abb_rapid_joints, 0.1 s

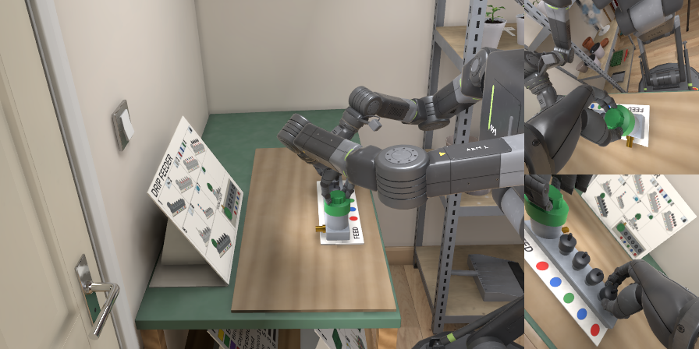R joints 17 47 -15 123 44 -79 19, 427 -261 82, 0 0 -100, 96 29 0, 23, tips 16 27 124, 24 63 126, 7 65 125, -10 42 56, -22 42 51. L joints 86 5 -88 61 121 -89 -92, 437 -56 132, 0 1 -100, 84 54 0, 37, tips 16 -20 124, 25 -72 126, 6 -73 125, -10 -43 55, -22 -41 51. Torso joints 298. Base. Camera 565 1095 843, 4 -87 -49, -100 -1 -7
T_ROB_R: MoveAbsJ [17.0,47.5,-15.3,123.2,43.6,-79.1,18.7], vmax, fine, tool0;
T_ROB_R: g_MoveTo 22.5;
T_ROB_R: Set_thumb [15.8,26.6,124.1];
T_ROB_R: Set_index [23.9,63.5,125.6];
T_ROB_R: Set_middle [6.7,64.8,125.0];
T_ROB_R: Set_ring [-10.4,42.3,56.1];
T_ROB_R: Set_little [-21.8,41.8,50.6];
T_ROB_L: MoveAbsJ [85.6,4.6,-88.2,60.9,120.5,-88.9,-91.8], vmax, fine, tool0;
T_ROB_L: g_MoveTo 37.2;
T_ROB_L: Set_thumb [15.6,-20.2,124.2];
T_ROB_L: Set_index [24.6,-72.1,125.8];
T_ROB_L: Set_middle [5.7,-72.7,125.3];
T_ROB_L: Set_ring [-10.0,-43.0,55.5];
T_ROB_L: Set_little [-21.8,-41.5,50.6];
Set_torso [298.3];
Set_base [0.0,0.0,0.0];

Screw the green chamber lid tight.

T_ROB_R: MoveAbsJ [16.9,47.6,-15.1,123.2,43.7,-79.0,18.6], vmax, fine, tool0;
T_ROB_R: g_MoveTo 7.6;
T_ROB_R: Set_thumb [17.7,53.6,114.2];
T_ROB_R: Set_index [21.3,47.7,119.9];
T_ROB_R: Set_middle [6.0,52.2,119.4];
T_ROB_R: Set_ring [-10.6,42.5,55.8];
T_ROB_R: Set_little [-21.4,41.8,50.5];
T_ROB_L: MoveAbsJ [85.7,14.8,-89.2,77.1,116.3,-68.5,-62.5], vmax, fine, tool0;
T_ROB_L: g_MoveTo 53.1;
T_ROB_L: Set_thumb [15.1,-13.3,124.2];
T_ROB_L: Set_index [23.6,-82.1,124.8];
T_ROB_L: Set_middle [5.7,-80.8,125.3];
T_ROB_L: Set_ring [-10.0,-42.0,58.5];
T_ROB_L: Set_little [-21.8,-40.5,53.6];
Set_base [0.0,0.2,0.0];
